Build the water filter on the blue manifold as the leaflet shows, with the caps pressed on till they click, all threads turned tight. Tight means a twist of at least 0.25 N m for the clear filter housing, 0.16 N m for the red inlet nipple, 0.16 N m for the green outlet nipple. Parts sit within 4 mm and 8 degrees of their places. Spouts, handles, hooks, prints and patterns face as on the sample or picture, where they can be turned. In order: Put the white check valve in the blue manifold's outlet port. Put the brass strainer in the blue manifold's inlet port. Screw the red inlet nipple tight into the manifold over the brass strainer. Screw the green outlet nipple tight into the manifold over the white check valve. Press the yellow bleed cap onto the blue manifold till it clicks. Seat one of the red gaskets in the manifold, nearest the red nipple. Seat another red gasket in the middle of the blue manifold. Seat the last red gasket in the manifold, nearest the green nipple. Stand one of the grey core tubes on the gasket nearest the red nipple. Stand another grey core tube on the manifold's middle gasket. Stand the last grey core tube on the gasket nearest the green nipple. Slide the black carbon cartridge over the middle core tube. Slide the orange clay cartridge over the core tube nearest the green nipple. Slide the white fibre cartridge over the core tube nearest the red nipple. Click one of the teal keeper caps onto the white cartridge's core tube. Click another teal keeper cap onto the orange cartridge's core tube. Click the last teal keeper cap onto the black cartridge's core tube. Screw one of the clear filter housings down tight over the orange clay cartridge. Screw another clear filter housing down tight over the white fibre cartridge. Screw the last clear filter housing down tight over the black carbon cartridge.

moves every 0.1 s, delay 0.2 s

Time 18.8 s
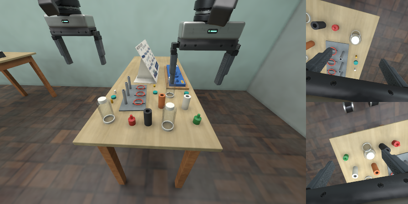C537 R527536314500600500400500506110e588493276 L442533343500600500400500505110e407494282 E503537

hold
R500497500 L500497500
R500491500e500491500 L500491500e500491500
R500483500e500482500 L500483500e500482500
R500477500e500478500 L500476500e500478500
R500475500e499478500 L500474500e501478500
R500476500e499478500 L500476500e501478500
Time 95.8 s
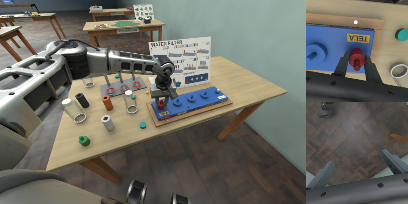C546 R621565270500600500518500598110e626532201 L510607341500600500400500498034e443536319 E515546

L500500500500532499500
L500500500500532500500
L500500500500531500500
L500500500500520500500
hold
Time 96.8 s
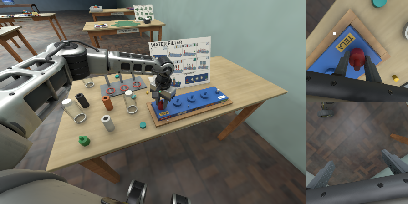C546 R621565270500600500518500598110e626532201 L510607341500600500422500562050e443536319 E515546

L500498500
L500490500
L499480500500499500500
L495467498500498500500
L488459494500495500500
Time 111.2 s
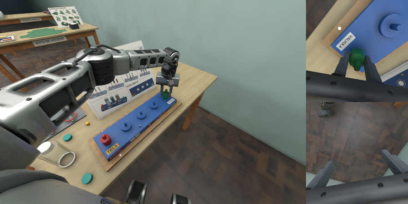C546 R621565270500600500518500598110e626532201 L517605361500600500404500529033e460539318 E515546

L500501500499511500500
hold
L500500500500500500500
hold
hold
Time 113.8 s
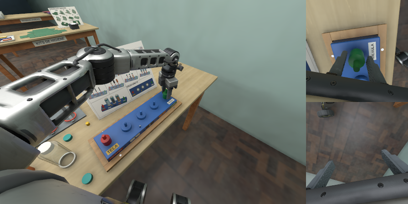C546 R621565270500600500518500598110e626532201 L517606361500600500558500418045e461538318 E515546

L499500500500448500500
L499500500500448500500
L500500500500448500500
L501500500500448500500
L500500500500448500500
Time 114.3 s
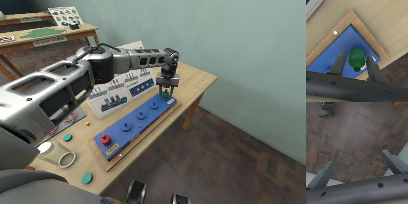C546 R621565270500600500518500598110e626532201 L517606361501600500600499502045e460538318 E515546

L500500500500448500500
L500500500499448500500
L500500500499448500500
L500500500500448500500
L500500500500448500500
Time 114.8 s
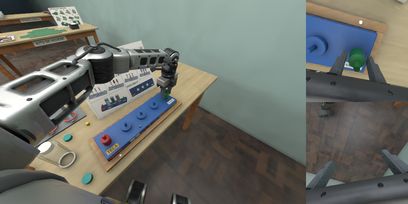C546 R621565270500600500518500598110e626532201 L517606361501600500562500578045e461538318 E515546

L500500500500448500500
L500500500500452500500e503495501
L500499500500470500500
L500499500500489500500
hold
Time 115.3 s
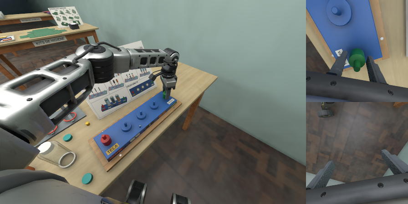C546 R621565270500600500518500598110e626532201 L517606361500600500466500594045e461536318 E515546

hold
L500500500500500500481
hold
L500500500
hold
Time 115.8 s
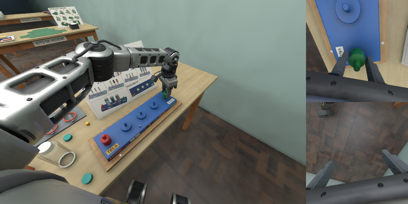C546 R621565270500600500518500598110e626532201 L517605361500600500462500593034e461536318 E515546

L500500500500504500500
L500500500500522500490
L500500500500541500500
L500500500500550500500
L500500500500552500500
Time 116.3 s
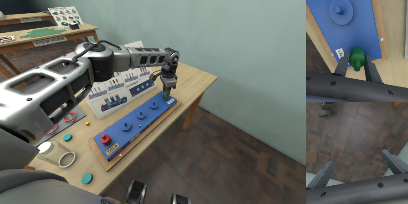C546 R621565270500600500518500598110e626532201 L517605361500600500493500600034e461536318 E515546

L500500500500553500500
L500500500500553500500
L500500500500552500500
L500500500500552500500
L500500500500553500500
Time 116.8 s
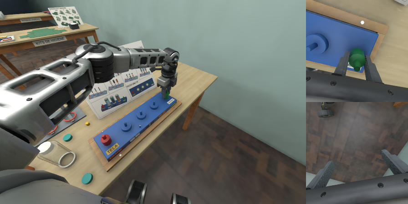C546 R621565270500600500518500598110e626532201 L517606361500600500579500561033e461537318 E515546

L500500500500553500500
L500500500500552500500
L500500500500552500500
L500500500500552500500
L501500500500552500500
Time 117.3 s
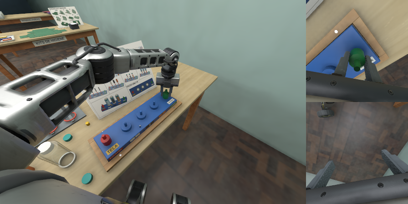C546 R621565270500600500518500598110e626532201 L517606361500600500595500468033e461538318 E515546

L501500500500553500500
L501500500500553500500
L501500500500552500500
L501500500500552499500
L501500500500553499500
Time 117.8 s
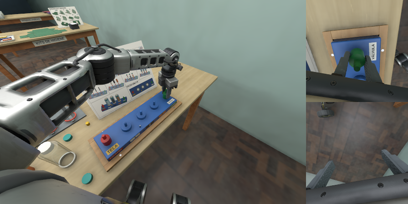C546 R621565270500600500518500598110e626532201 L517606361500600500526500403033e461539318 E515546

L501500500500553500500
L501500500500552500500
L501500500500552499500
L501500500500553499500
L501500500500553500500
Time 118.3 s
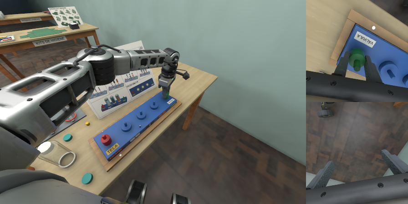C546 R621565270500600500518500598110e626532201 L517606361500600500434500425034e461539318 E515546

L501500500500552500500
L501500500500552499500
L500500500500553500500
L500500500500553500500
L500500500500552500500
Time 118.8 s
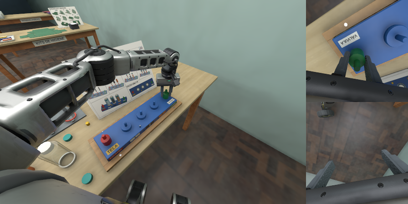C546 R621565270500600500518500598110e626532201 L517606361500600500400500504033e460540318 E515546

L500500500500548500500
L500500500500531500500
hold
hold
hold
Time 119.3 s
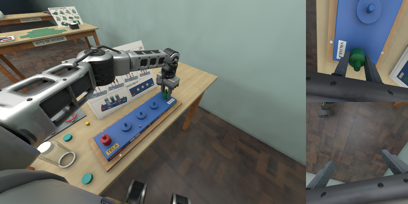C546 R621565270500600500518500598110e626532201 L517606361500600500430500572033e460540318 E515546

L500500500500500500512
hold
hold
hold
L500500500500488500500
L500500500500467500500
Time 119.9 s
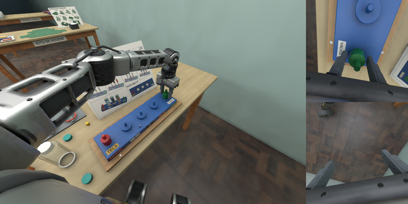C546 R621565270500600500518500598110e626532201 L517606361500600500431500572045e460540318 E515546

L500500500500453500500
L500500500500449500500
L500500500500448500500
L500500500500447500500
L500500500500448500500
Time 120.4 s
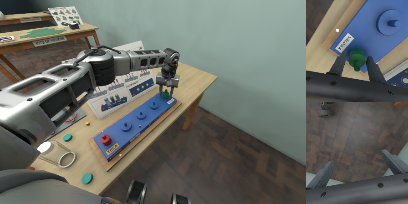C546 R621565270500600500518500598110e626532201 L517606361500600500402500519045e460540318 E515546

L500500500500448500500
L500500500500448499500e499496501
L500500500500448499500
L500499500500447500500
L500500500500447500500
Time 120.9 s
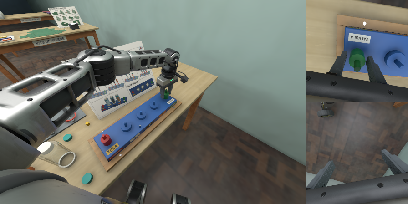C546 R621565270500600500518500598110e626532201 L517606361500600500430500429045e461539318 E515546

L500500500500448500500
L500500500500448500500
L500500500500448500500
L500500500500448500500
L500500500500448500500
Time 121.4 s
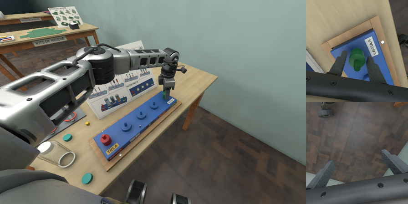C546 R621565270500600500518500598110e626532201 L517606361500600500530500405045e460538318 E515546

L500500500500448500500
L500500500500448500500
L500500500500447500500
L500500500500447500500
L500500500500448500500
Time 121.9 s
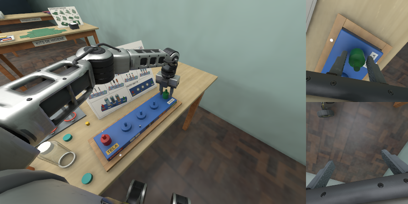C546 R621565270500600500518500598110e626532201 L517606361500600500593500462045e460538318 E515546

L500500500500448500500
L500500500499448500500
L500500500499448500500
L500500499500448500500
L500500500500448500500
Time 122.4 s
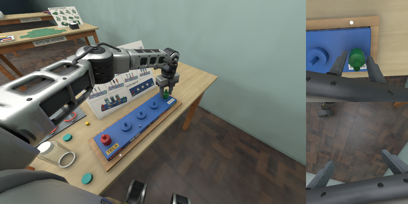C546 R621565270500600500518500598110e626532201 L517606361500600500577500564045e461538318 E515546

L500500500500447500500
L500500500500447500500e503495501
L500500500500448500500
L500500500500460500500
L500501500499480500500
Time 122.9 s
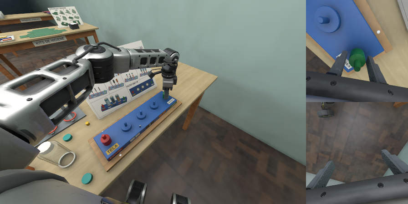C546 R621565270500600500518500598110e626532201 L517606361500600500489500599045e461536318 E515546

L500500500
L500500500500500500500
hold
L500500500500500500480
hold
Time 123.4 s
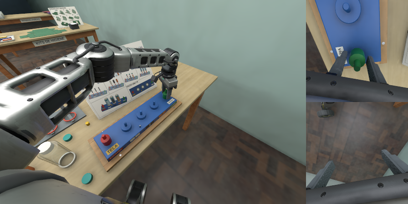C546 R621565270500600500518500598110e626532201 L517606361500600500462500593045e461536318 E515546

hold
hold
L500500500500512500500
L500500500500533500500
L500500500500547500500
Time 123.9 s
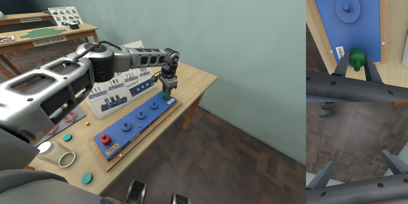C546 R621565270500600500518500598110e626532201 L517606361500600500464500593034e461536318 E515546

L500500500500552500500
L500500500500552500500
L500500500500552500500
L500500500500552500500
L500500500500552500500
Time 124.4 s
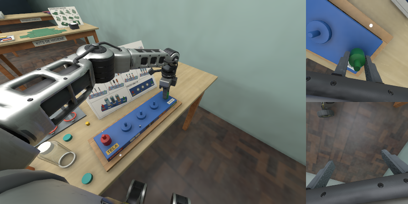C546 R621565270500600500518500598110e626532201 L517606361500600499558500581034e461537318 E515546

L500500500500553500500
L500500500500553500500
L500500501500552499500
L500500501500552499500
L500500501500552500500
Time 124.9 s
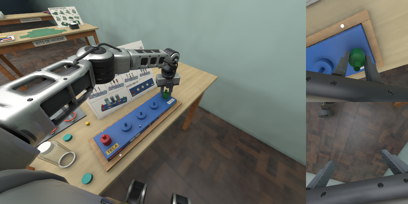C546 R621565270500600500518500598110e626532201 L517606361500600500600500497034e461538318 E515546

L501500500500552500500
L501500500500553499500
L501500500500553499500
L501500500500552500500
L501500500500552500500
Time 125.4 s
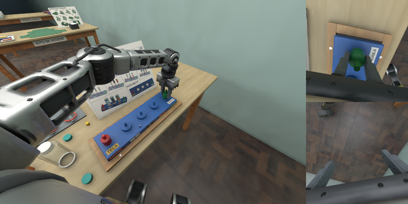C546 R621565270500600500518500598110e626532201 L517606361500600500553500415034e461539318 E515546

L501500500500553499500
L501500500500553500500
L501500500500552500500
L501500500499552500500
L501500500500552500500
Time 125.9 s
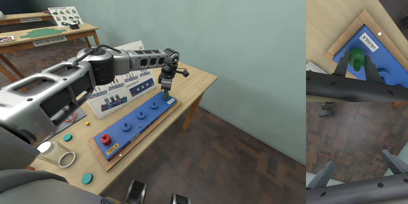C546 R621565270500600500518500598110e626532201 L517606361500600500459500409034e460539318 E515546

L500500500500553500500
L500500500499553500500
L500500500500552500500
L500500499500552500500
L500500499500552500500
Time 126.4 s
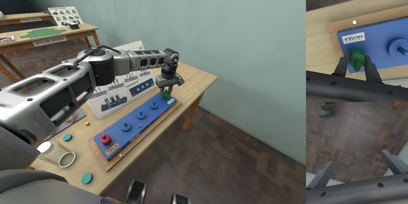C546 R621565270500600500518500598110e626532201 L517606361500600500401500484034e460540318 E515546

L500500499500553500500
L500500500500553500500
L500500500500541500500
L500499500500519500500
L500499500500505500500
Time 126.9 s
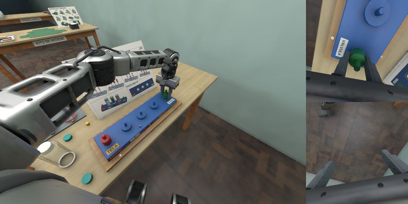C546 R621565270500600500518500598110e626532201 L517606361500600500424500565034e460540318 E515546

hold
hold
L500499500500500500511
hold
hold
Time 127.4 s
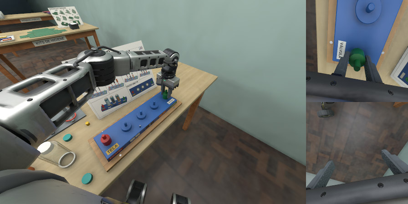C546 R621565270500600500518500598110e626532201 L517606361500600500430500572034e460540318 E515546

hold
L499501500500488500500
L499501500500467500500
L500500500500453500500
L500500499500448500500
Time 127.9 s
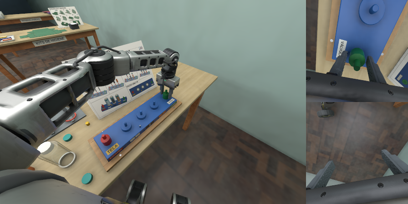C546 R621565270500600500518500598110e626532201 L517606361500600500416500554045e460540318 E515546

L500500500500447500500
L500500500500448500500
L500500500499448500500
L500500500499448500500
L500500500500448500500e500495500
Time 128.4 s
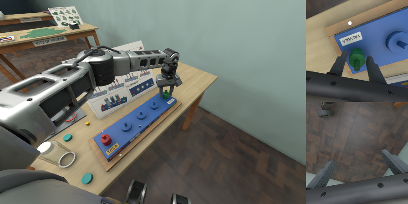C546 R621565270500600500518500598110e626532201 L517606361500600500408500461045e460540318 E515546

L500500500500448500500
L500499500500447500500
L501500500500447500500
L500500500500448500500
L500500500500448500500
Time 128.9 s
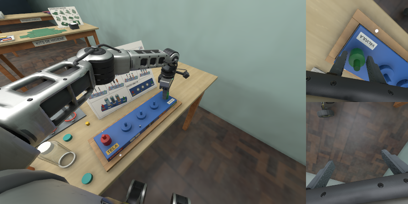C546 R621565270500600500518500598110e626532201 L517606361500600499482500402045e461539318 E515546

L500500500500448500500
L500500500500448500500
L500500500500448500500
L500500500500448500500
L500500500500448501500
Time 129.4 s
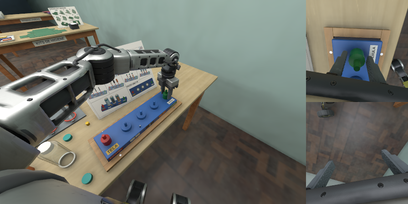C546 R621565270500600500518500598110e626532201 L517606361501600500565499424045e461539318 E515546

L500500500500447501500
L500500500500447500500
L500500500500448500500
L500500500500448500500
L500500500500448500500
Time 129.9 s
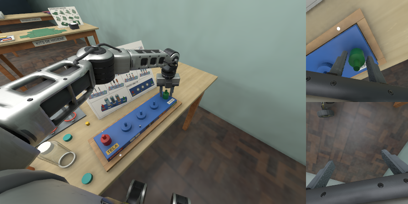C546 R621565270500600500518500598110e626532201 L517606361500600500599500512045e461538318 E515546

L499500500500448500500
L500500500500448500500
L500500500500447500500
L500500500500447500500
L500500500500448500500
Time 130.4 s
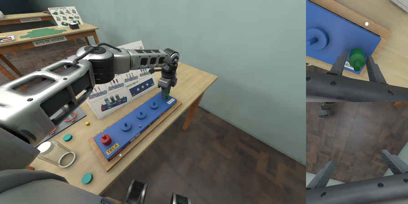C546 R621565270500600500518500598110e626532201 L517606361500600500546500589045e461538318 E515546

L500500500500448500500
L500500500500460500500
L500500500500480500500
hold
hold
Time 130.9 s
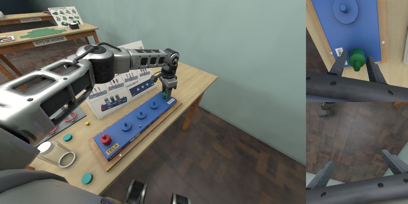C546 R621565270500600500518500598110e626532201 L517606361500600500462500593045e461538318 E515546

L500500500500501500481
hold
hold
hold
L500500500500504500500
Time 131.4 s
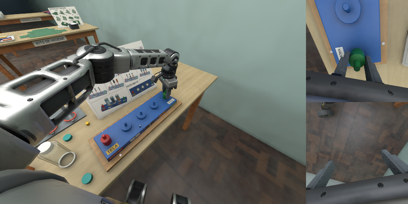C546 R621565270500600500518500598110e626532201 L517606361500600500462500593034e461538318 E515546

L500500500500522500500
L500500500500541500490
L500500500500550500500
L500500500500552500500
L500500500500553500500
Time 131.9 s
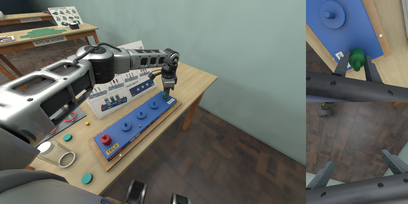C546 R621565270500600500518500598110e626532201 L517606361500600500512500599034e461538318 E515546

L500500500500553500500
L500500500500552500500
L500500500500552500500
L500500500500552500500
L500500500500553500500
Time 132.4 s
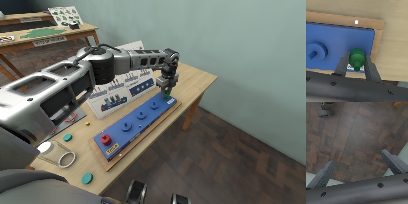C546 R621565270500600500518500598110e626532201 L517606361500600500589500545034e461539318 E515546

L500500500500553500500
L500500500500552500500
L500500500500552500500
L500500500500553500500
L500500500500553500500
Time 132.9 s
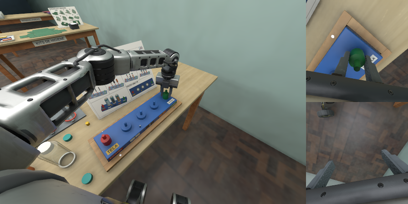C546 R621565270500600500518500598110e626532201 L517606361500600500587500450034e461539318 E515546

L500500500500552500500
L500500500500552500500
L500500500500552500500
L500500500500553500500
L500500500500553500500
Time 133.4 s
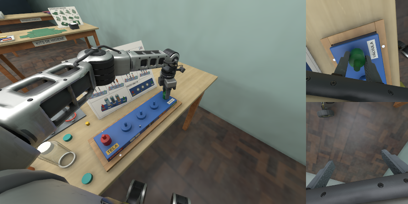C546 R621565270500600500518500598110e626532201 L517607361500600500516500401034e461540318 E515546

L500500500500552500500
L500500500500552500500
L500500500500553500500
L500500500500553500500
L500500500500552500500
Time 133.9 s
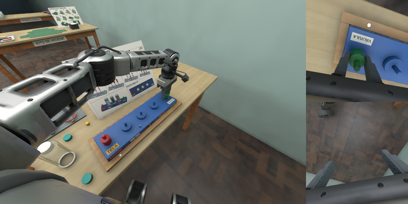C546 R621565270500600500518500598110e626532201 L517607361500600500420500440034e461540318 E515546

L500500500500552500500
L500500500500553500500
L500500500500553500500
L500500500500552500500
L500500500500549500500
